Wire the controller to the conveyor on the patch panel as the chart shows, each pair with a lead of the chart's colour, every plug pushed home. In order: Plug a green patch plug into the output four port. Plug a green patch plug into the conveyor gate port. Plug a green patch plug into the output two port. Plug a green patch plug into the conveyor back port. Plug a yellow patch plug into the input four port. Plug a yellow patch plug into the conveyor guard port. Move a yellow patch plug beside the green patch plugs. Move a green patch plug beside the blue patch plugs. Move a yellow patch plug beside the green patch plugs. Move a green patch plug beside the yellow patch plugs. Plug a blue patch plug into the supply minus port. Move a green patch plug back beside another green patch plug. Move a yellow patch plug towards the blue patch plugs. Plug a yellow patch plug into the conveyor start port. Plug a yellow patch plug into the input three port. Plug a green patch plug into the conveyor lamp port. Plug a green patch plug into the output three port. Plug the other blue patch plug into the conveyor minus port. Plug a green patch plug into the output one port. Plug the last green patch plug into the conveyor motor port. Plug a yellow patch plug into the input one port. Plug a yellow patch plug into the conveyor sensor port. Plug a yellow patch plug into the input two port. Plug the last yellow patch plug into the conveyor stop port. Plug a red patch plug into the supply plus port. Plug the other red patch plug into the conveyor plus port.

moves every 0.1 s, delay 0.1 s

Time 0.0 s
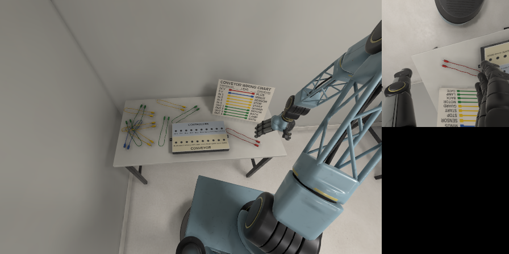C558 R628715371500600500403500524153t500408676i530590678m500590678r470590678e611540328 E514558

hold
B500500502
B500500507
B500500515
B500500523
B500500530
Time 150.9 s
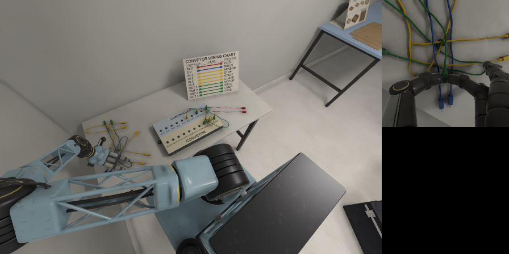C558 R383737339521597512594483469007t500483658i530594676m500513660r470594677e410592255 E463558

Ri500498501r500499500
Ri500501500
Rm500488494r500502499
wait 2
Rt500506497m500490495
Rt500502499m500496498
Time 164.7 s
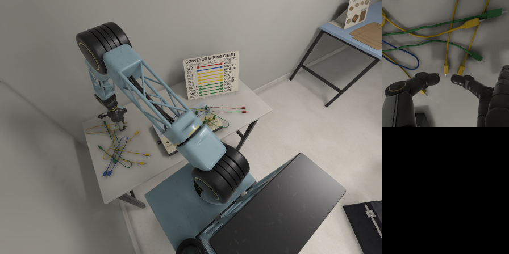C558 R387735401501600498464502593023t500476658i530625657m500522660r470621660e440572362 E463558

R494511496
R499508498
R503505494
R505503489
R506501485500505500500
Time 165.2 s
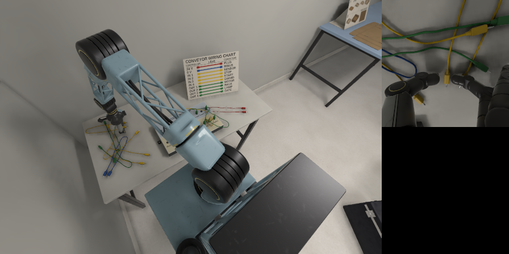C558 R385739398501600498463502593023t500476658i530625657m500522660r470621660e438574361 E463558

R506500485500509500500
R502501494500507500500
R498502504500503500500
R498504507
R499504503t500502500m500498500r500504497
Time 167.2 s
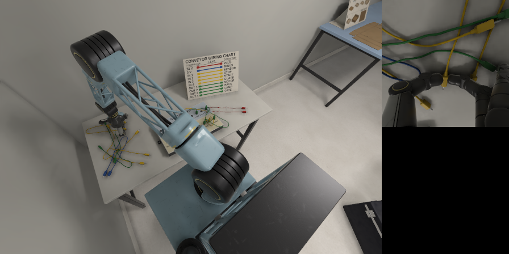C558 R386741397500600500471500596007t500484656i530619662m500513659r470619662e436574359 E463558

hold
R500497500500495500500i500492506m500479487r500492506
R498491504503490501500
R495483509506483503500i500492506r500492505
R494479514508479504500i500494504r500492505
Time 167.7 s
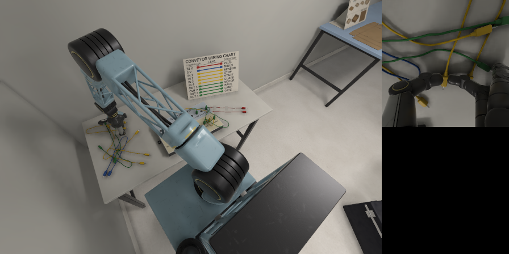C558 R385738398497600506458494591007t500484656i530611668m500513659r470610668e437571357 E463558

R491481516506475504500r500492505
R488487516503473503500i500499501r500492505
R486493517501473501500i500498501r500494503
R485495516500473501500
R484495515500473501500
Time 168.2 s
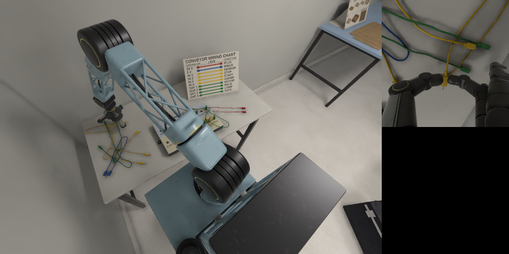C558 R378731407489599508422486561007t500484656i530605672m500513659r470600674e445569366 E463558

R485495516500473501500i500498501r500497501
R484496515500473501500i500497501r500496502
R483498513500473501500
R482499511500473501500i500497502m500478486r500497501
R481500510500473501500i500495502
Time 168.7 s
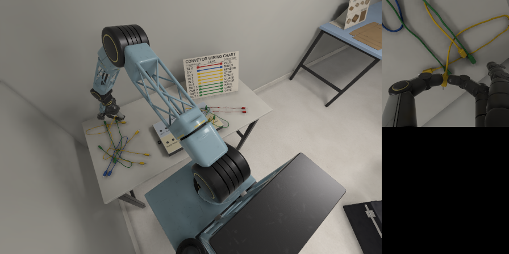C558 R370730413486599502402486516007t500484656i530602673m500513659r470595676e452578378 E463558

R480501509500473502500
R480502507500473502500i500498501
R480503507500473502500i500497501
R479504507499473502500
R480509508499475502500
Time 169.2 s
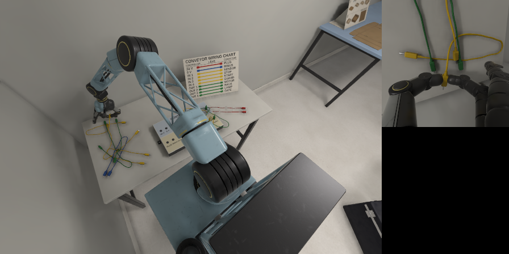C558 R359731418485599494407484467007t500483656i530596676m500513659r470594676e455593386 E463558

R483514508500480502500
R490518505500493501500
R498518503500504501500
R502511501500506501500
hold
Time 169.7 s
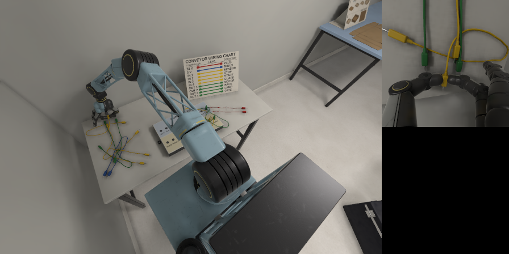C558 R355739420484598492412482456007t500483656i530595676m500513659r470594676e453605388 E463558

R500499500501501500500
hold
hold
hold
R501501500
R500502500t500508497m500483490
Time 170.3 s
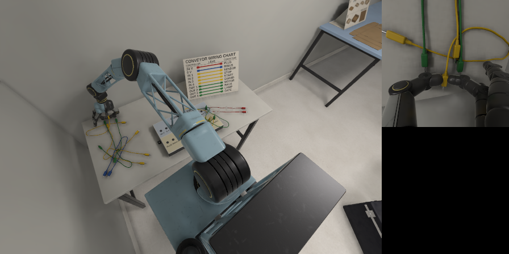C558 R355738420484598493411482457007t500483656i530595676m500513659r470594676e453604387 E463558

R500502500t500503499m500494497
Rt500499500m500499500
Rm500501500
Rt500499499
Rm500500499
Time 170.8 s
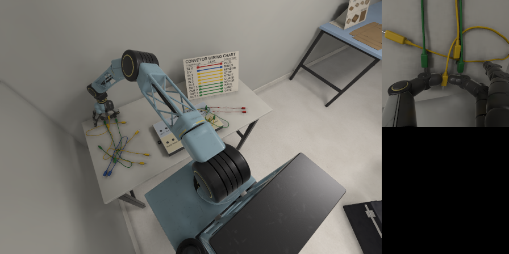C558 R355739420484598493411482457011t500481657i530595676m500515660r470594676e453605387 E463558

Rt500497499m500502499
Rt500493501i500510495m500507500r500510495
Rt500492501i500519489m500508500r500517491
Rt500496501i500520488m500505500r500517491
Rt500499501i500519487m500502501r500516489
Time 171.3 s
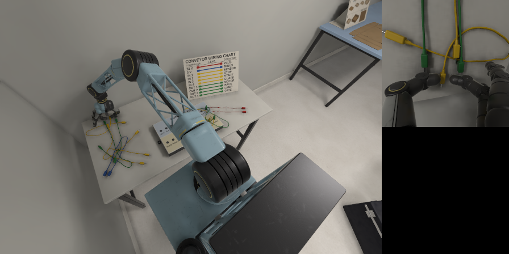C558 R355739420484598493411482457023t500475657i530607670m500522660r470606671e453605387 E463558

Ri500513490r500514489
Ri500509493r500512491
hold
hold
R500497500
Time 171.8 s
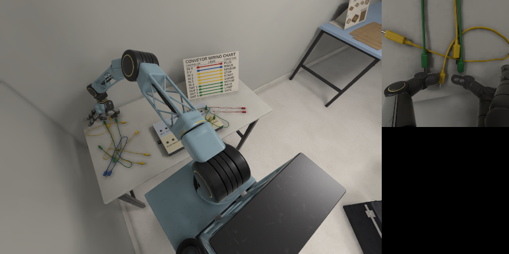C558 R355739420484598493411482457024t500475658i530624657m500523660r470625657e453605387 E463558

R500492500
R501487500r500501499
R501485499
R500489500
hold
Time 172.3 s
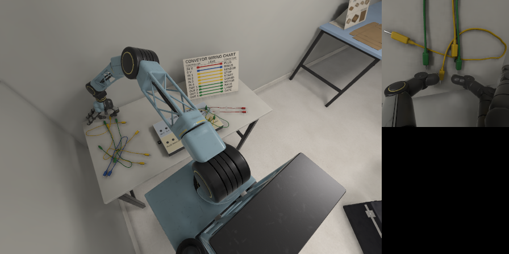C558 R355734420484598493411482457024t500475658i530624657m500523660r470623658e454600387 E463558

Rr500502498
hold
hold
R505496492e506492502
R511493487500500499500
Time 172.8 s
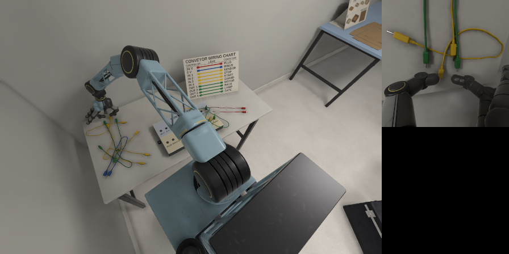C558 R355734420484598493411482457024t500475658i530624657m500523660r470623659e455599387 E463558

R519493494503500494500
R523496506505499489500
R523500508505499487500
R520500506505499489500
R513499502
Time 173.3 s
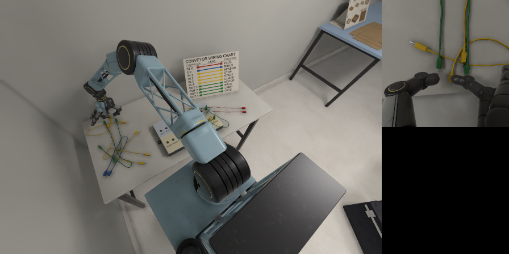C558 R366731419498600499410497456024t500475658i530624657m500523660r470623659e452592383 E463558

R505500500501500497500
R501500501
hold
hold
hold
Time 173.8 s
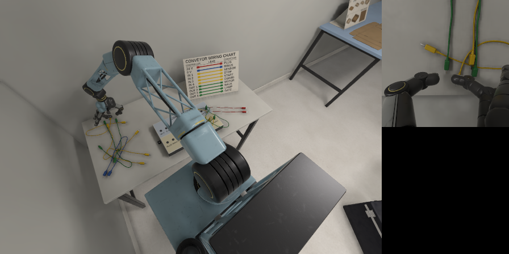C558 R368731420502600500410502456024t500475658i530624657m500523660r470623659e451592382 E463558

R502508496
R504515490500502500500
R505519487
R504516489501502500500
R502513493
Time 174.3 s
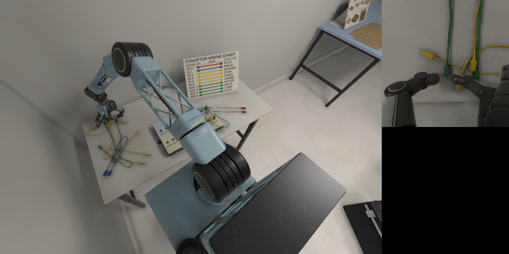C558 R369737416502600500410502457024t500475658i530624657m500523660r470623659e449593382 E463558

R500509497
R500506500
R500504500t500502500m500498500r500502498
R500504500t500505500m500495500
R500504500m500495500
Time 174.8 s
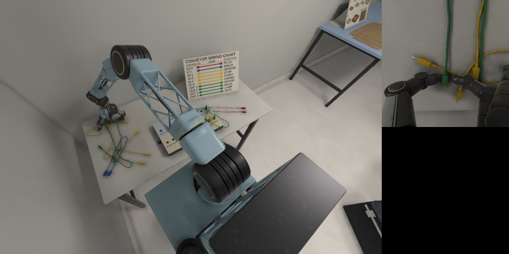C558 R369741415502600501409502458023t500476658i530624657m500522660r470623659e448595381 E463558

Rt500504500m500495500
Rt500503500m500495500
Rt500503500m500495500
R502503500t500503500m500495500
Rt500504500m500495500
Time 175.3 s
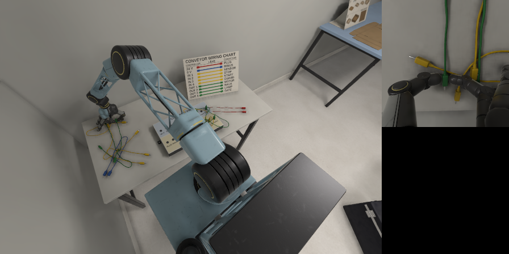C558 R369741415501600501409501458012t500481658i530624657m500516660r470622659e448595382 E463558

Rt500502498m500496498r500502498
Rt500507495i500494505m500487493r500499501
Rt500513492i500493506m500479487r500495504
Rt500514492i500492506m500478487r500491507
Rt500513493i500492506r500491507
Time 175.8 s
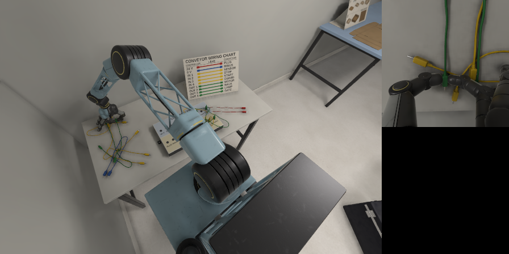C558 R369741415501600501409501458007t500483657i530622660m500513658r470622660e449595382 E463558

R502503501i500492506
Ri500492506r500492506
Rm500479488
R504496499499503500500
R506486498498506503500
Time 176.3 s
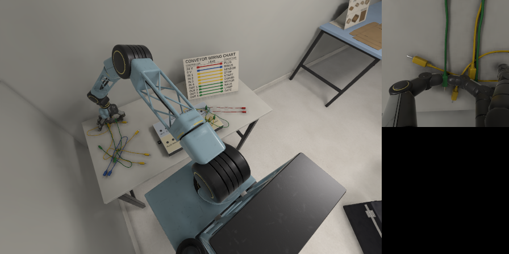C558 R369741415499600500409499458007t500483657i530618662m500513658r470618662e450594383 E463558

R510471496497511508500t500513492i500492505r500492506
R514459492496515512500i500492505r500492505
R524458491497520510500i500492505r500492505
R533467491498524505500i500492505r500493504
R538475490499526502500i500492505r500493504
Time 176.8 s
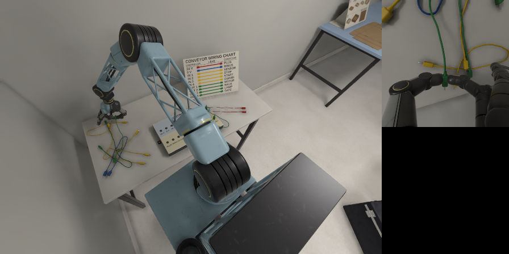C558 R377725411484599498403484484007t500484657i530605671m500513658r470606671e464571383 E463558

R540478490500526501500i500491504r500494503
R542479489500526500500
R541480487499526499500i500496502r500497501
R539483484499526499500i500498501r500497501
R539487480499526499500r500496501
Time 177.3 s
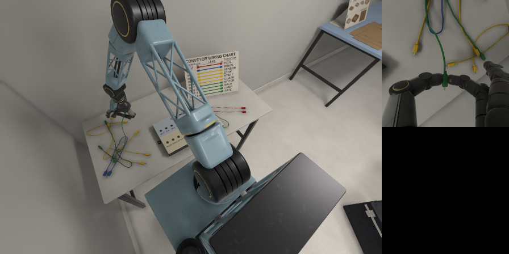C558 R398714406483598506407482531007t500484657i530596676m500513658r470598675e468549369 E463558

R538491474500526499500
R537493470500526499500
R536494468500525499500
R537495467500525499500
R536497465500525498500
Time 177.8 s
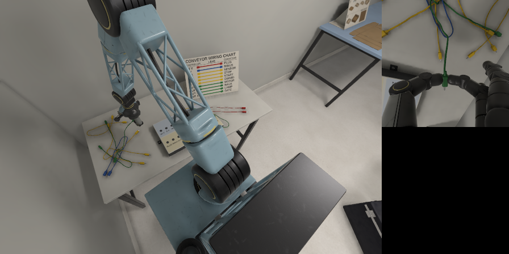C558 R418710392487598513431482570007t500484657i530594676m500513658r470595676e464535350 E463558

R534499462500525498500
R530503459500524499500
R526508456500522499500
R521512453501520499500
R518514450501519499500
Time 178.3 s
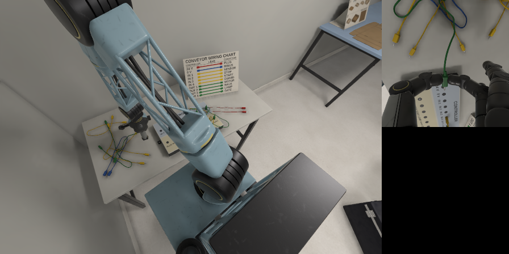C558 R434711371493598517467482593007t500484657i530594676m500513658r470595676e454532331 E463558

R517516449501518499500
R518517448502519499500
R518523449502518500500e463520460
R516532455504514500500e457533467
R513539468505509499500
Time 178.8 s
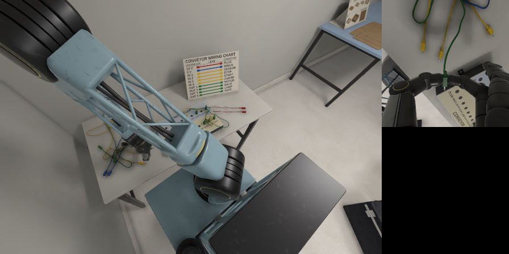C558 R443721345499598521499479598007t500484657i530594676m500513658r470595676e436541312 E463558

R509537483505505499500
R505528492504501500500
R503514498
hold
hold
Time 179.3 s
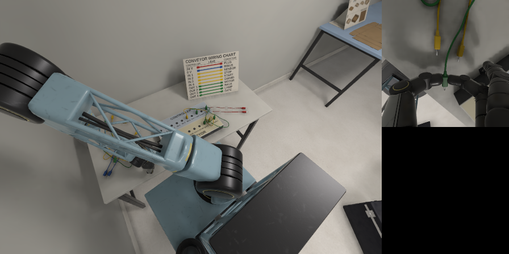C558 R447735338501596528505472596007t500484657i530594676m500513658r470595676e424555308 E463558

R501500497499504499500
R503500493499510498500
R506500488500516497500
R508500485500520496500
R509502484499522495500
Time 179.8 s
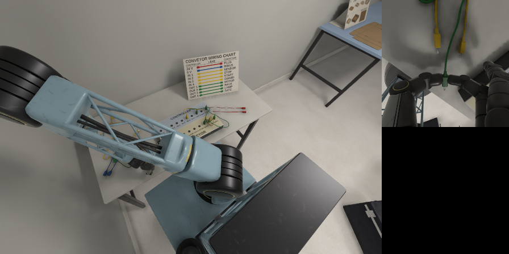C558 R448735335508596526520472594007t500484657i530594676m500513658r470593677e423555300 E463558

R510503486498521495500
R508502492498515497500
hold
hold
hold
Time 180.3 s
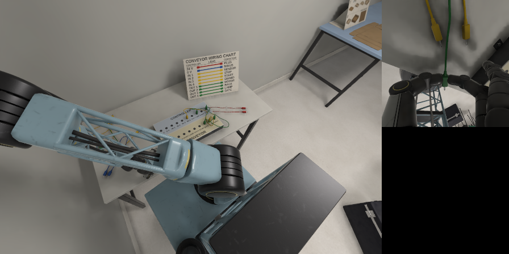C558 R450736330519596521540473588007t500484657i530594676m500513658r470586679e421557293 E463558

hold
R504503501500503500500
R504505501500504500500
R504507500500504500500
R504507501499505501500
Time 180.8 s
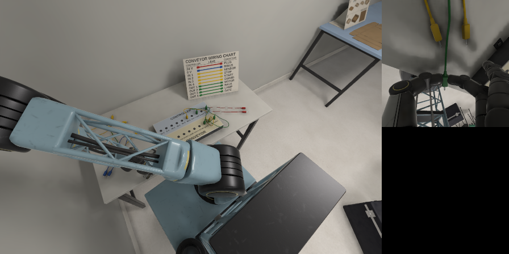C558 R450737330520595522541472587007t500484657i530594676m500513658r470586679e420559292 E463558

R504507501499505501500
hold
hold
hold
hold
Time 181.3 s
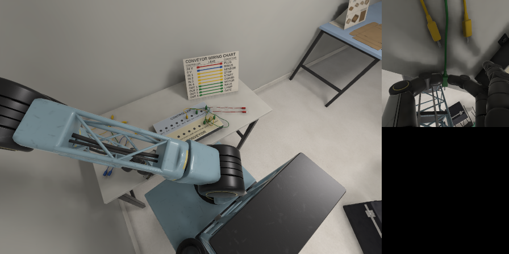C558 R451739330521596520545472585007t500484657i530594676m500513658r470587679e419560294 E463558

R500500500500500500500
hold
hold
hold
R500500500
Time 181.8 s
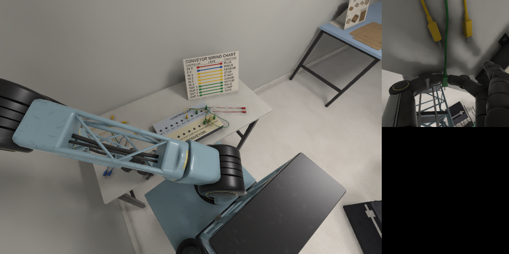C558 R451739329521596520546472584007t500484657i530594676m500513658r470588678e419560293 E463558

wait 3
Rt500513493m500480489r500503499
Rt500506497m500490495r500502499
Rt500499500m500499500r500501500
Rm500499500r500501500
Rm500500499
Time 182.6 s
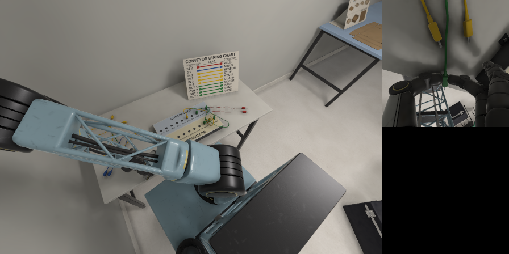C558 R450739329521596520546472584009t500482658i530594676m500514659r470589678e419560293 E463558

Rt500500499m500500499r500501500
Rt500499499i500504498m500502499r500505498
Rt500494500i500509496m500506500r500511495
Rt500493501i500517491m500508501r500517492
Ri500517490m500506501r500533480
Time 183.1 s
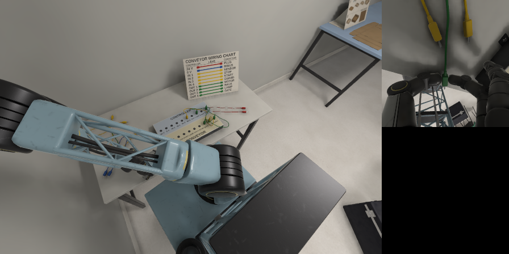C558 R450739329521596520545472585016t500479657i530600674m500518659r470589678e419560293 E463558

Rt500498500i500516489m500503501r500539475
Ri500514489m500500501r500537476
Ri500511492r500537475
Rr500546462
Rr500548459
